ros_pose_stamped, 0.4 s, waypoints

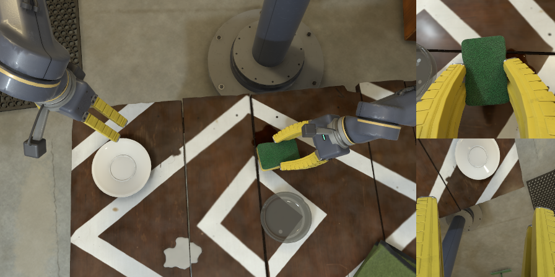R 720 -207 1027, 0 0 -100, 4 -100 0, 110. L 563 174 791, 42 -56 -72, -80 -60 0, 48. Camera 808 87 1722, -21 -10 -97, -43 90 0
right_pose: {position: {x: 0.7204, y: -0.2074, z: 1.0269}, orientation: {x: -1.000, y: -0.020, z: 0.000, w: 0.000}}
right_gripper: {position: 0.1101}
left_pose: {position: {x: 0.5632, y: 0.1740, z: 0.7906}, orientation: {x: 0.829, y: -0.415, z: 0.335, w: 0.167}}
left_gripper: {position: 0.0479}

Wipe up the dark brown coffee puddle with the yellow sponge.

right_pose: {position: {x: 0.7206, y: -0.2074, z: 1.0269}, orientation: {x: -1.000, y: -0.020, z: 0.000, w: 0.000}}
left_pose: {position: {x: 0.5587, y: 0.1709, z: 0.7683}, orientation: {x: 0.830, y: -0.415, z: 0.334, w: 0.167}}
left_gripper: {position: 0.0457}
